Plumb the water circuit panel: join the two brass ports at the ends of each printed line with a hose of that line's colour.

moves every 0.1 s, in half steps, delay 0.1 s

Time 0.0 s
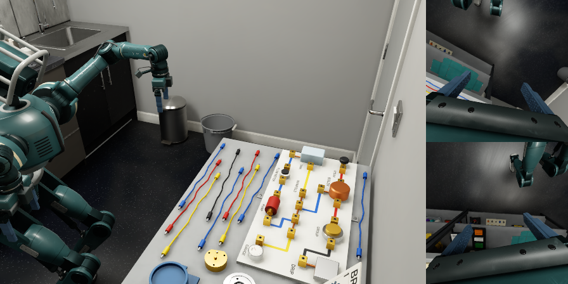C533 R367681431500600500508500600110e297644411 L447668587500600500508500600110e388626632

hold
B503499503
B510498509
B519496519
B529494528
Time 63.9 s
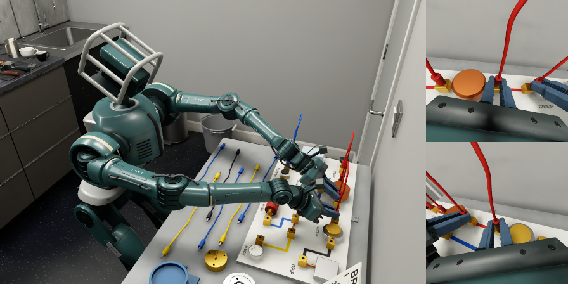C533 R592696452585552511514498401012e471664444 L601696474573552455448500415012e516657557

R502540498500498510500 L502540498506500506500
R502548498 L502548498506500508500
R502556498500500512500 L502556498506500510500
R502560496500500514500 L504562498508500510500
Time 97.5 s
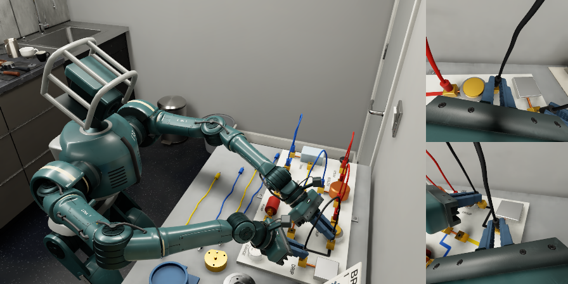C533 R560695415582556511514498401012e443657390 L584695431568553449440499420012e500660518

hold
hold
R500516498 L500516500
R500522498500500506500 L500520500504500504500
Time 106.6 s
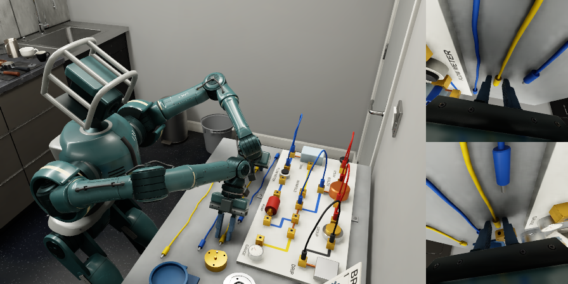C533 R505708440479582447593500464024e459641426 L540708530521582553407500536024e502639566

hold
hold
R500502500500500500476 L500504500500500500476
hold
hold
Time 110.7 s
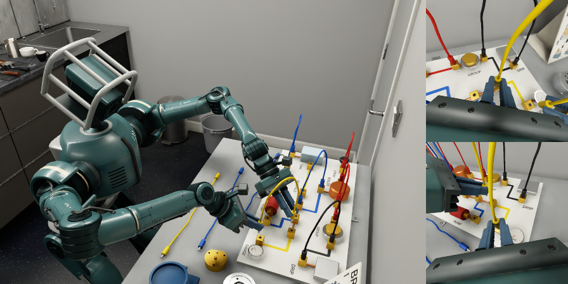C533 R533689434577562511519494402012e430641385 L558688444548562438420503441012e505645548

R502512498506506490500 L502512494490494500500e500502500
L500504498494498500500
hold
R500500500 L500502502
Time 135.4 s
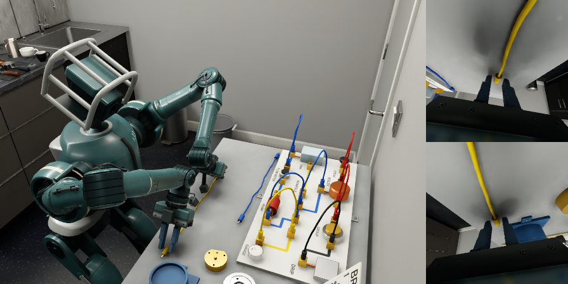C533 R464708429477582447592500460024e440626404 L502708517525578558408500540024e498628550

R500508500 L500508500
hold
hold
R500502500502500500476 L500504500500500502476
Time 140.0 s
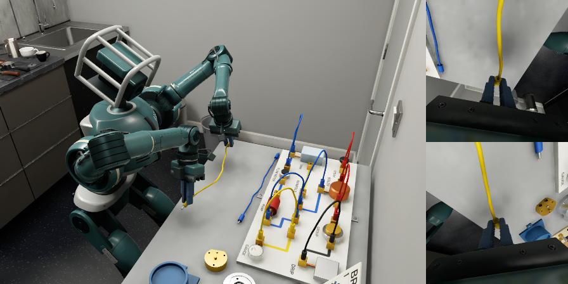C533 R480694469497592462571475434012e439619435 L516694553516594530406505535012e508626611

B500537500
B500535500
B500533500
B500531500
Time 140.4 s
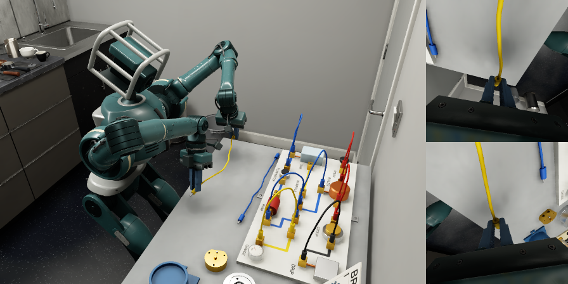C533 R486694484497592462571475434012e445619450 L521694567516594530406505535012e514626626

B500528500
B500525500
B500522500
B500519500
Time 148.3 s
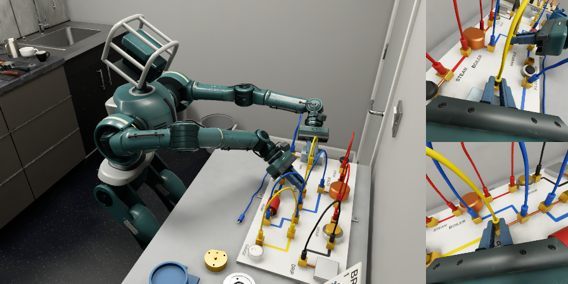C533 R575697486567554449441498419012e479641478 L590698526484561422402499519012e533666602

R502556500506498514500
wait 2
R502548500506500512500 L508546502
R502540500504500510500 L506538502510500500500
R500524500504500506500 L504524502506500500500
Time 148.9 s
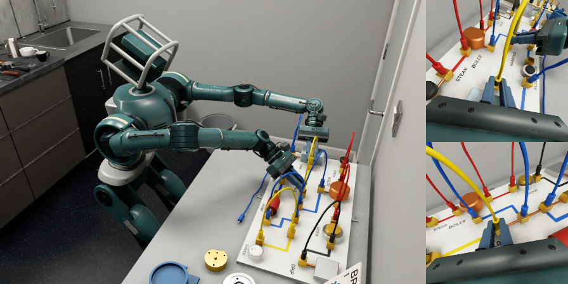C533 R575697486567554449441498419012e479641478 L590698526484561422402499519012e533666600

R500510500502500504500 L500510500504500498500
R500502500502502502500 L500500500
R500494500500502500500 L498494500502500498500
hold
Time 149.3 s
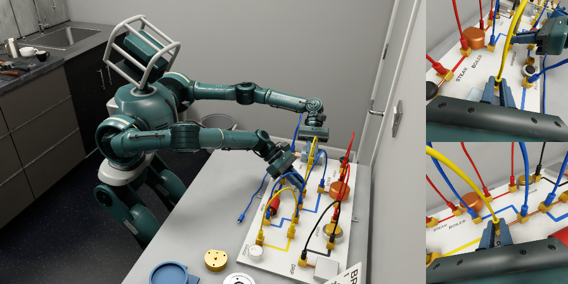C533 R575697486567554449440498420012e479640477 L590698526485562423402500519012e534665606

L498492500
hold
hold
R498498500500500500500 L498498500500500500500
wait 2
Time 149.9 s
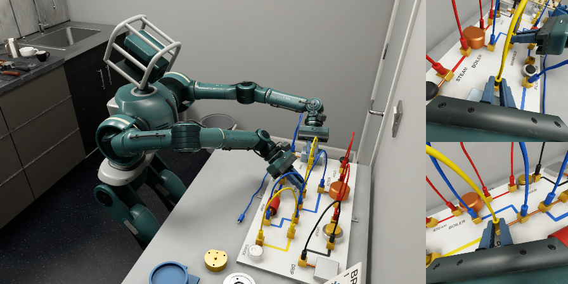C533 R575697486566555449440498420012e479640477 L590698525485563424402500519012e534665606

hold
R498496500500500498512 L498496502498500500512
R500494500 L498494502
R500496500 L500500502
R498506502 L502506502
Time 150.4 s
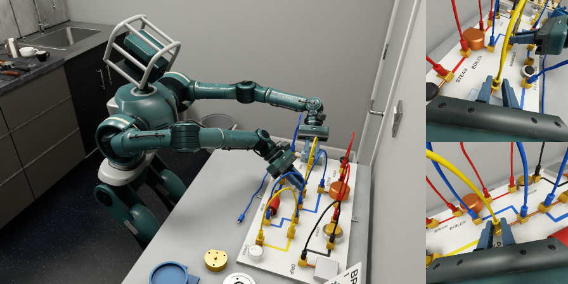C533 R575696486567554449440498420024e478640477 L590696525485562423402501519024e534665607

R496504504498498504500 L502504506
R492498508498494508500 L502498512
R484490513498490514500 L503488522
R478484515497486518500 L503482532502498500500
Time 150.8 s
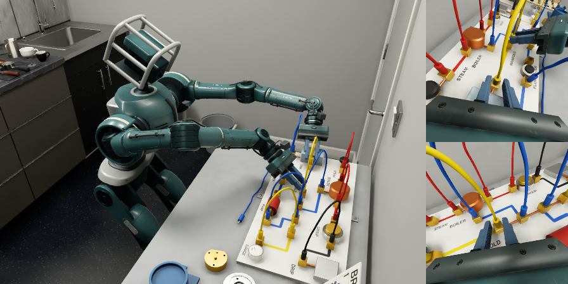C533 R575696487566555450442496419024e478639477 L590697527485562423402500519024e534665608

R473474519495482524500 L497474546502494500500
R469472519493480528500 L490470556500490500500
R471470517493478528500 L486470562498486500500
R472474513493478528500 L478472563498484500500
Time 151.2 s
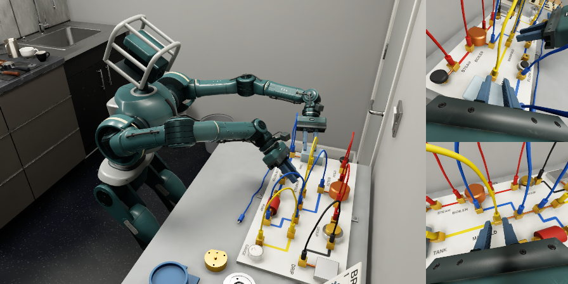C533 R569691491562565455454484413024e474634475 L590691536489563423401500515024e535662622

R468474511493480528500 L470474569500484500500
R464476513495480526500 L462474573500486500500
R458480515495480524500 L450476572498488500500
R451482516493482524500 L436482566498488500500
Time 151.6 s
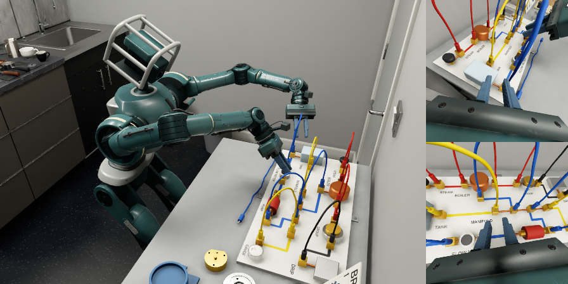C533 R562685493554575461473472408024e470630474 L584685551498562422400501503024e531658645

R448486514493482524500e478478495 L422486550500488500500
R444490510495482524500 L413490529500488502500e452486573
R442496504495484524500 L406494505500488502500
R446498500495484522500 L404498485500488500500
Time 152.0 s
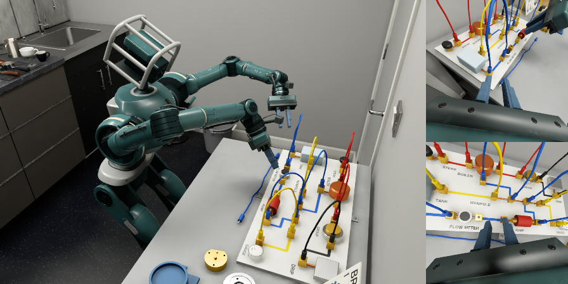C533 R551682496546582465491465407024e465625472 L568682562506561421400501493024e520656665

R448500494495484522500 L403502469500488500500
R450500488495484522500 L405502457498488502500
R455500483495482524500 L417500453498488502500
R459500477495480526500 L431500456500486500500
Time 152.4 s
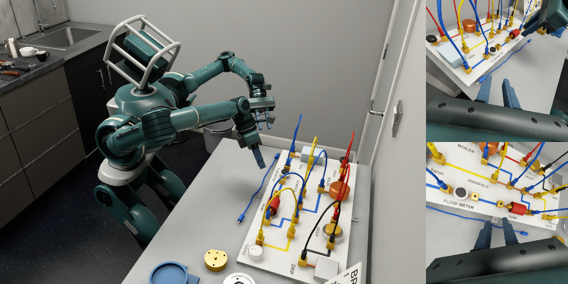C533 R539682495536587467509461408024e460624468 L548682556514561422401501483024e516653670

R465502467493480528500 L447502460500484500500e509456472
R471504461493480528500 L463502467500484502500e511462468
R477508455493478528500 L481502475498482502500
R479510453493478530500 L489502478498482500500
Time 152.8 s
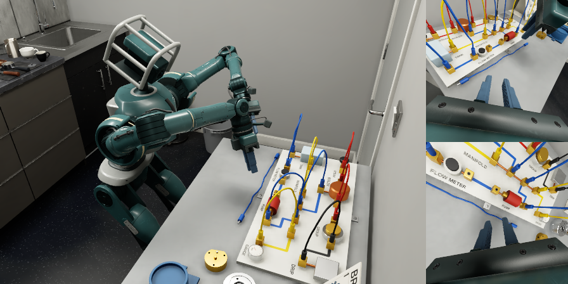C533 R531682489523592467530461413024e457625464 L536682547523560424404501472024e518645664

R480512451493478530500 L491500480498482500500
R482514451493478530500 L493500480498482500500
R482516451493478530500e500508496 L493502480500482500500e515482464
R483518453493478528500e502506496 L495502482500482500500e511480462
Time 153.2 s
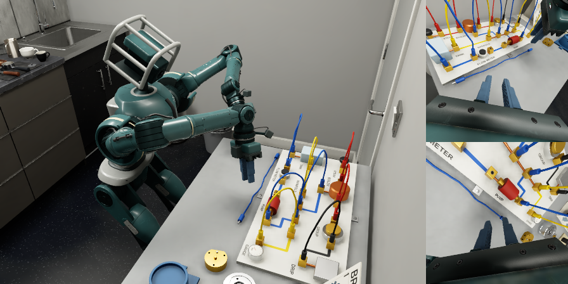C533 R526685477506593464555467423024e457628461 L533682542534559427409501458024e521640655

R483520455493476528500 L495502482498482500500
R483524457493476530500 L493502484498482500500
R485526460493478530500 L493504484498484500500
R485526464493478528500 L494502486498484500500
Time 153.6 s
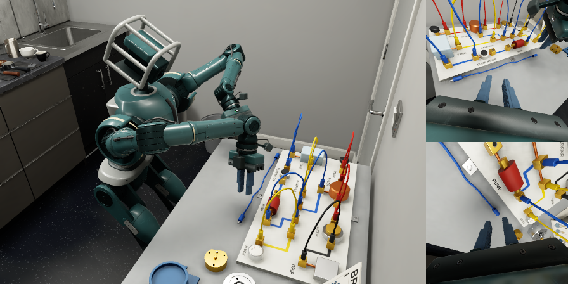C533 R523690467492591459573478436024e458631460 L532682538544559432416501446024e524638647

R489528470493478528500 L496504488500482500500
R491528478493478528500 L496502490500482500500
R494526486493480526500 L498502494498484500500
R496522490493484522500 L498502496498488500500e501490476
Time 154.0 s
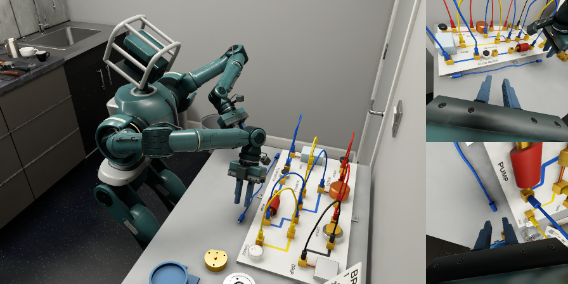C533 R520695462481587454585490448024e461633461 L531683536551558437422501437024e526636641

R498516496495488516500 L498502498500492500500
R498510498498492510500 L500500500500494500500
hold
R500502500
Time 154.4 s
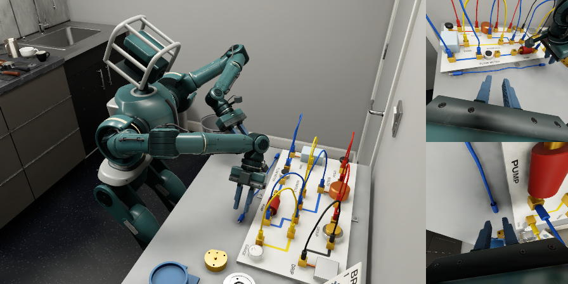C533 R520699460475582449590500456024e465636463 L531683535556558440427500432024e526635637

R502500500500500500500
hold
R500500500
hold
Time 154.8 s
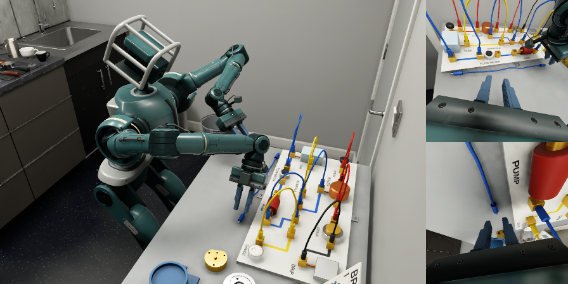C533 R520699460475582449590500457024e465636463 L531683536556558440427500431024e526635637

hold
R502508502
R502514504e508498500
R504522506
R504526506
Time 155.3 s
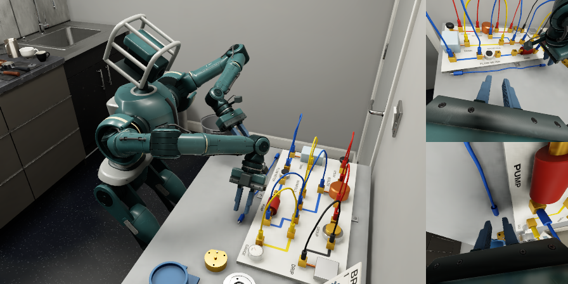C533 R520701461475582448590500456024e466636463 L531683536556558441427500431024e526634637

R502528504500498500500
R502522500
R500518500
R500516500
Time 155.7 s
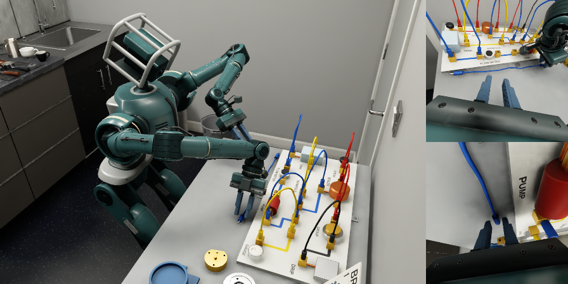C533 R521706462476582448590500457024e467638463 L531683536556558441427500431024e527634636

R500512500
R500508500
hold
hold
R500502500500500500476 L500502500500500500506
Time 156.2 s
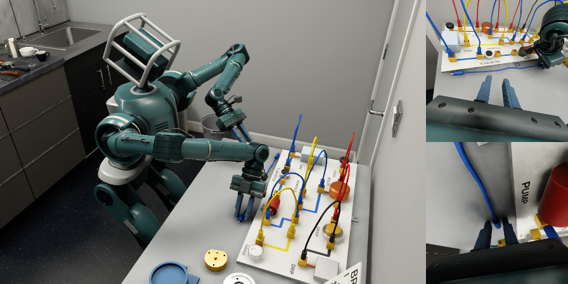C533 R521708462476582448590500457024e468639463 L531683536556558440427500431024e527634636

hold
hold
hold
hold
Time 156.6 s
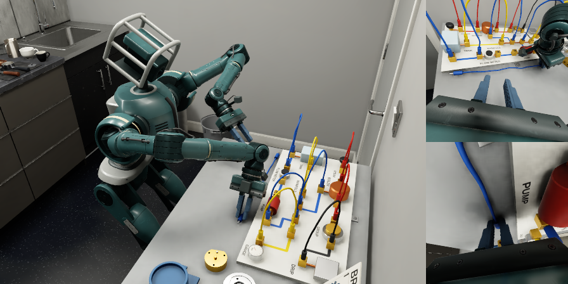C533 R521708462476582448590500457012e468639463 L531683536556558440427500431030e527634636

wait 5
R500500498
R500496498500502498500 L500500498
R500488500502502496500
R500478504502504492500 L498500498
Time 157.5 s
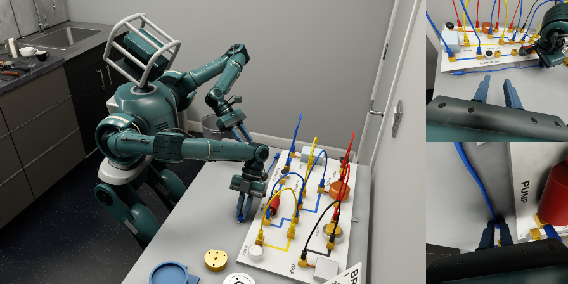C533 R521707462476582449590499457012e467638463 L531683535556558440427500431030e527634636

R500466508504506486500 L496500500
R500456514505508480500 L496502498
R499446522507510476500 L496502498
R499440530509512472500 L496502498
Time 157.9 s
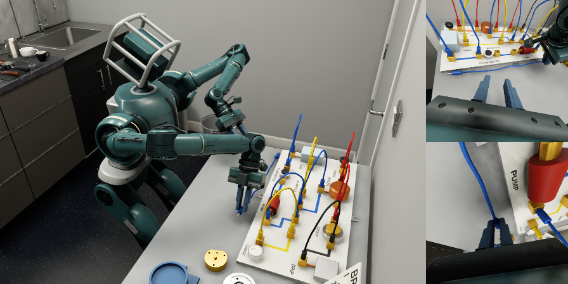C533 R521700464484586452587490452012e463635461 L530684535556558440427500431030e527634636

R499438534509514468500
R499436536509514468500 L496500498
R499434536509512468500 L496502498
R499436536509512468500e460470497 L496502498
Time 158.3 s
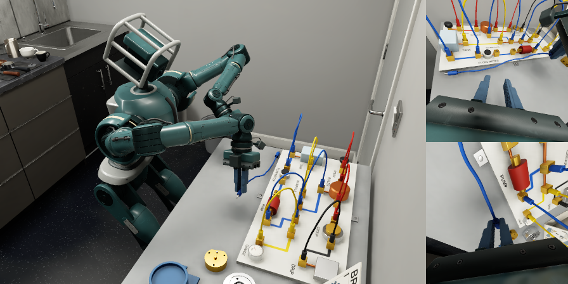C533 R521686471500591459578474443012e455629458 L529684535556558440427500432030e527634635

R499436536509514468500 L496502498
R499434536509514466500 L496500498
R497436534509514466500 L496502498
R495436532509514468500 L496502498
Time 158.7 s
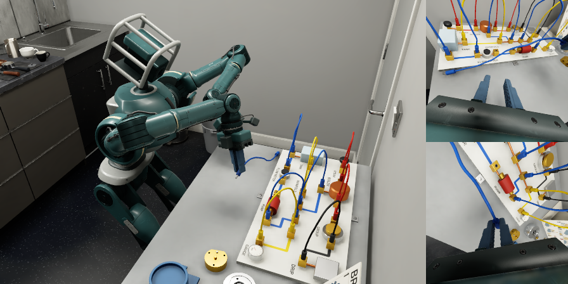C533 R520672479520591464563460434012e447623458 L529684534556558441427500431030e527634634

R495434530509514468500 L496502498
R497434530511512468500 L496502498
R497436530511512466500 L494502498
R495436530509514466500e468478505 L494502498
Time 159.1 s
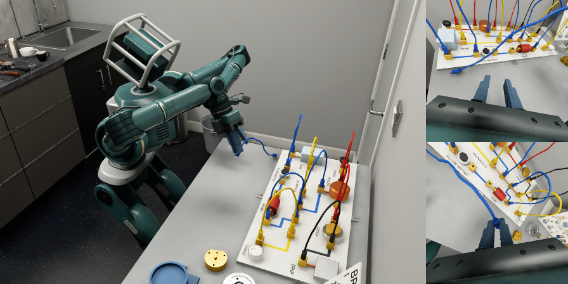C533 R519657486538587468546452425012e440620457 L528685534556558440427500431030e527634633

R495436528509514468500e470476509 L496502498
R495438526509512470500 L496502498
R495442524507512472500 L496502498
R497448522507510474500 L496502498
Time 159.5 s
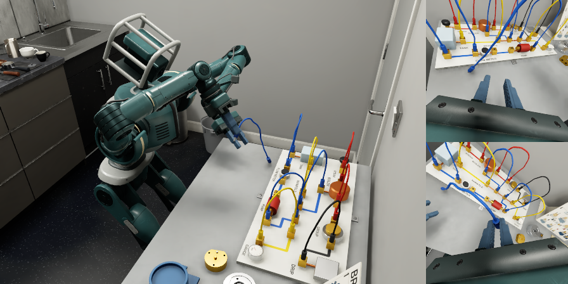C533 R518642492557576469524449417012e433614459 L527685533556558441427500431030e527634631

R497454520507508478500 L496502498
R496460514505508482500 L496502498
R496464512505506484500 L494502498
R498464510502506486500 L494502496
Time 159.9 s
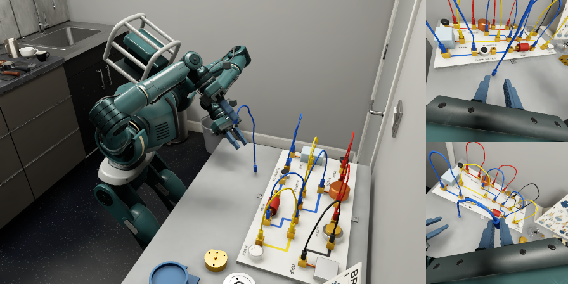C533 R517634496564569468512449415012e431613460 L526685533556558441427500431030e528634630

R500468508502504488500 L492502494
R500472504502504492500 L490504494
R502480498502502494500 L486506494
R506494492 L484506492
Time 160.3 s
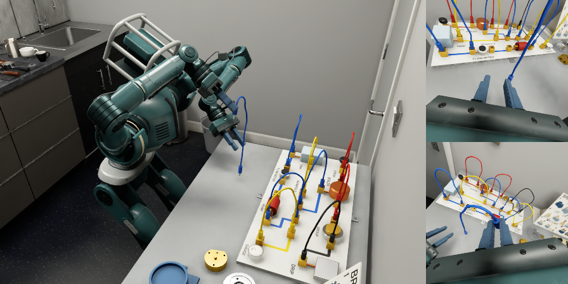C533 R517627497569565467506450413012e430611461 L524686532556558441427500431030e528634628

R510512484 L484506490
R513530476e496512488 L484506490e499494478
R513538476 L486506492e499494480
R511538478 L486506494e499496482
